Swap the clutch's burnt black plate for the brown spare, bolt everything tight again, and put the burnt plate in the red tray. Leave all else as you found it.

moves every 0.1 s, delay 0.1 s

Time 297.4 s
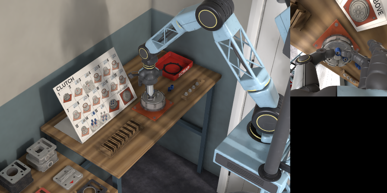C541 R509856671500600502488498599017t500477658i530595676m500517660r470594677e568705612

R502486502500499500500t500496500i500520489r500517491
R505485506500496500500t500499500i500520488r500517490
R512486515500491500500t500501500i500516488m500501500r500516489
R521489525500486500500i500511491r500513490
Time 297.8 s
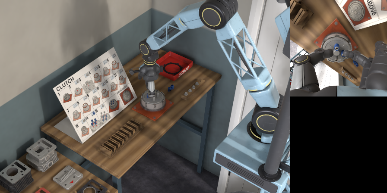C541 R510850672500600502484498599027t500473657i530615665m500524660r470612667e571703611

R531495536500480500500i500508494r500510492
R537500543500476500500
R538508543501475501500r500503497
R535516540501474501500
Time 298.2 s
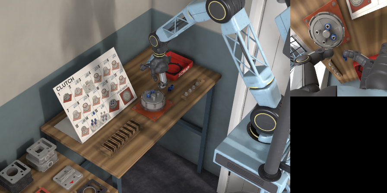C541 R522849687499600502456497590027t500474658i530625657m500524660r470623658e578701619

R529526534501475500500
R524531530501476500500r500503497
R519531522501480500500r500504496
R515525516501485501500
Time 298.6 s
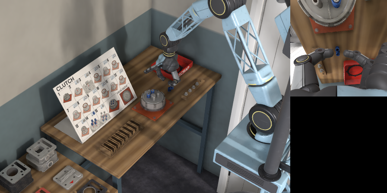C541 R534859700497600503428496569026t500474658i530624657m500524660r470621660e582704633

R508517509500492501500
R503510503500496500500r500503497
R500504501
hold
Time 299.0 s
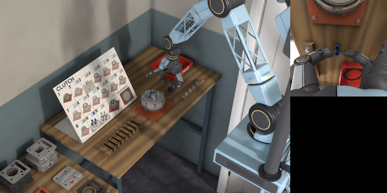C541 R537866703497600502420496560026t500474658i530624657m500524660r470621660e583708641

hold
Rr500503497
hold
R501501500
R501503500r500503497
R501506500
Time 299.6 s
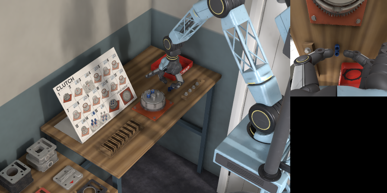C541 R537866703497600503420496561026t500474658i530624657m500524660r470620661e583708641

R501510499r500503497
R501512499r500503497
R501513500r500506494
R500511500
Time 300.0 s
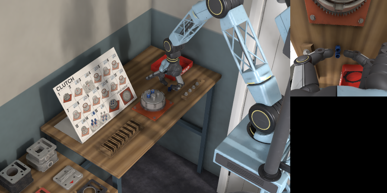C541 R537870703497600502421496561026t500474658i530624657m500524660r470618663e581710643

R500509500
R500506500
R500503500
hold
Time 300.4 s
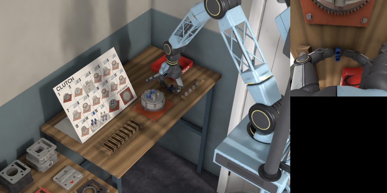C541 R537874703497600502421496561026t500474658i530624657m500524660r470619662e580712644

Rr500506495
hold
Rt500502500m500498500
Rt500505500m500495500
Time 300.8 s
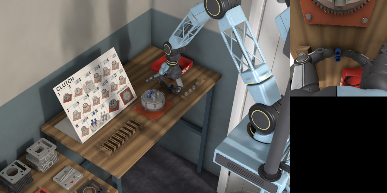C541 R537874703497600502421496561026t500474658i530624657m500524660r470622659e580712645

hold
Rt500504500m500495500
Rt500503500m500495500
Rt500503500m500495500
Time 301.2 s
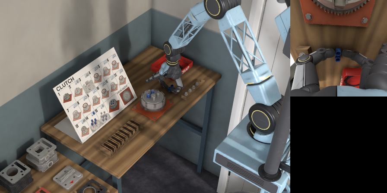C541 R537874703497600502421496561018t500478658i530624657m500519660r470625657e580712645

Rt500503500m500495500
Rt500500499m500498498r500499500
Rt500501498i500497503m500496497r500496503
Rt500502498i500493506m500494496r500492507
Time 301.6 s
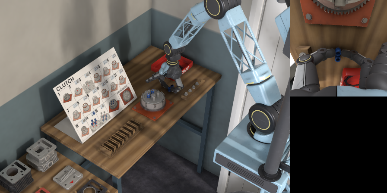C541 R537874703497600503421496561014t500479658i530624657m500516660r470623658e580712644

Ri500492506m500495497r500492506
R500498500t500504499i500492506m500494498r500492506
R500495500i500492506r500492506
R500490500i500492505r500492505
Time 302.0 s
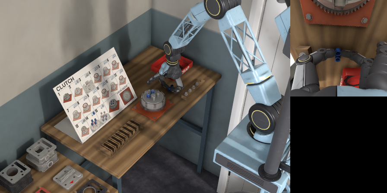C541 R537873703497600502421496561013t500479657i530615664m500515659r470614665e580712644

R500486500t500504498i500492505r500492505
R500481499500499500500i500492505m500493497r500492505
R498478497500497500500i500492505r500492505
R495474491500493500500i500492505r500492505
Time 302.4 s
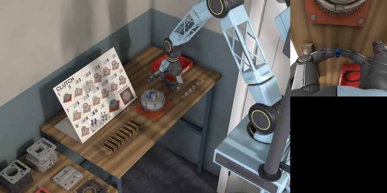C541 R537867703497600503420496560012t500480657i530606671m500515660r470605671e582709642

R492472485500488500500i500493504r500493503
R489469480500483500500
R486468475499479499500
R482472469499477499500i500498501r500497501
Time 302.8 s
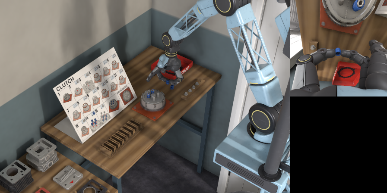C541 R534855697496600502410495544012t500480657i530599675m500515660r470597675e587703635

R478478462499477499500
R475486455500477499500
R472493451500478499500e495494480
R473499453500479499500e491498484
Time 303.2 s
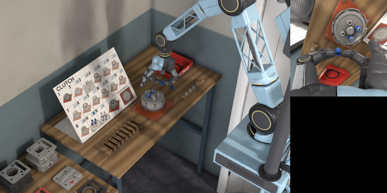C541 R524847681497600501401497512012t500480657i530597676m500515660r470595676e590698627

R476503459499482499500
R484505472499487500500
R491505483499492500500
R496503492
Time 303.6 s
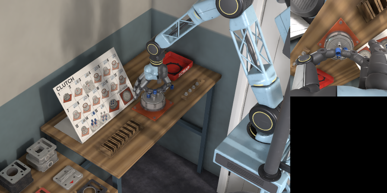C541 R516848666498600500401498490012t500480657i530597676m500515660r470595676e587698622

hold
hold
hold
hold
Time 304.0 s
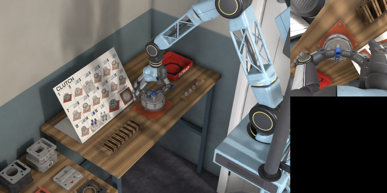C541 R515849665498600499401498488012t500480657i530597676m500515660r470595676e586698622

R500502500
R500504500
R500506500
R500506501
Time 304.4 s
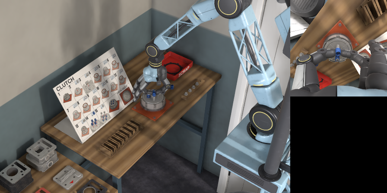C541 R515850665498600499401498488012t500480657i530597676m500515660r470595676e586698622

R500507501
R500508500
R500510500
R501511500
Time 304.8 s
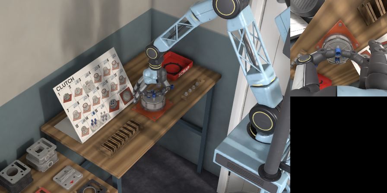C541 R515853665498600499401498488012t500480657i530597676m500515660r470595676e584700624

R501510500
R500508500
hold
R500501500
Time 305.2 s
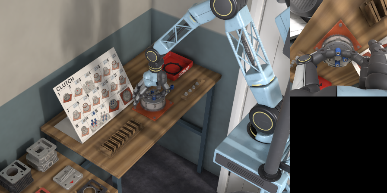C541 R515857665498600499401498488012t500480657i530597676m500515660r470595676e582701625

hold
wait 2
Rt500502499m500497498
R500500500500499500500t500499500m500499500
Rm500501500
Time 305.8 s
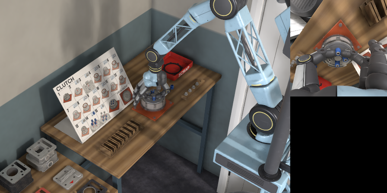C541 R515857665498600499401498488013t500480657i530597676m500516660r470595676e582701625

R500500500500500500500t500499500
R500498500t500499500m500501500
R500496500t500499500m500501500
R500492500t500494500i500502499m500506499r500502499
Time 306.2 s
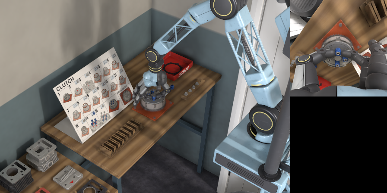C541 R515857665498600499401498488016t500478657i530597676m500517660r470595676e582701625

R501488501t500494500i500514492m500507499r500514493
R503485504500502500500t500496500i500517490m500506500r500520489
R506484509500505500500t500499501i500516490m500503501
R512486521500510500500i500513491r500516489
